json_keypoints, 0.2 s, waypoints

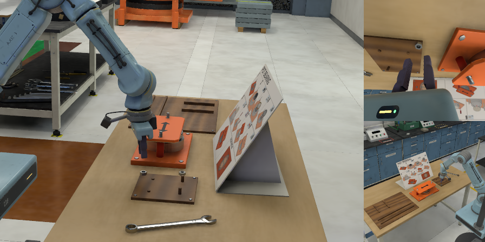R 531 65 67, 9 1 -100, -33 94 -2, 26. Base. Camera 771 -1450 641, -8 95 -30, 99 10 4
{"arm": {"points": [520.3, 64.3, 186.1, 538.7, 43.5, 67.1, 523.6, 86.9, 66.1]}, "base": [0.0, 0.0, 0.000]}

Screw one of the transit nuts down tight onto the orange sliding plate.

{"arm": {"points": [531.4, 61.0, 174.6, 539.8, 38.4, 54.9, 525.8, 82.1, 54.4]}}
